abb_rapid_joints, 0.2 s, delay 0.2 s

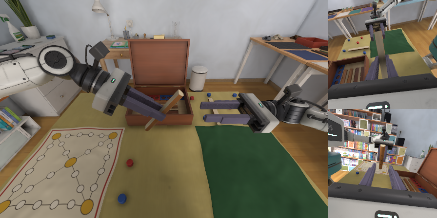R joints 79 70 -95 102 2 59 -107, 425 -129 178, -1 100 0, 100 1 0, 45. L joints 92 52 -84 112 128 -50 -43, 418 9 179, -2 -83 -56, -100 4 -2, 22. Torso joints 215. Base. Head 0 42. Camera 154 0 431, 74 0 -67, 0 -100 0
T_ROB_R: MoveAbsJ [78.9,70.1,-95.1,101.6,2.1,59.2,-107.2], vmax, fine, tool0;
T_ROB_R: g_MoveTo 44.7;
T_ROB_L: MoveAbsJ [91.7,51.7,-83.9,111.5,127.9,-50.1,-43.4], vmax, fine, tool0;
T_ROB_L: g_MoveTo 21.7;
Set_torso [215.3];
Set_base [0.0,0.0,0.0];
Set_head [0.0,41.9];

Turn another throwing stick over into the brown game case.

T_ROB_L: MoveAbsJ [78.3,56.0,-75.3,112.2,139.4,-43.4,-57.7], vmax, fine, tool0;
T_ROB_L: g_MoveTo 0.2;
Set_base [-0.2,0.0,0.0];
